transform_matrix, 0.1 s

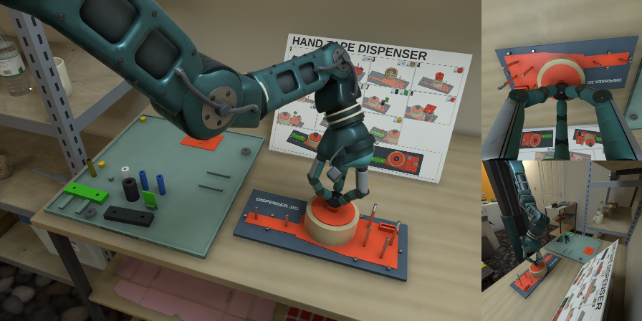R 446 -275 111, 1 0 -100, 57 82 1, 19, tips 0 -19 152, 14 8 150, -16 10 152. Base. Camera -103 -281 614, 73 27 -63, 33 -94 -1
matrix: -0.821 0.571 0.012 0.446 0.571 0.821 0.005 -0.275 -0.008 0.011 -1.000 0.111; gripper: 0.019; thumb: 0.000 -0.019 0.152; index: 0.014 0.008 0.150; middle: -0.016 0.010 0.152
base: 0.000 0.000 0.000

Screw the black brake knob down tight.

matrix: -0.456 0.890 0.006 0.447 0.890 0.456 0.004 -0.275 0.000 0.007 -1.000 0.107; gripper: 0.024; index: 0.018 0.011 0.154; middle: -0.017 0.010 0.152
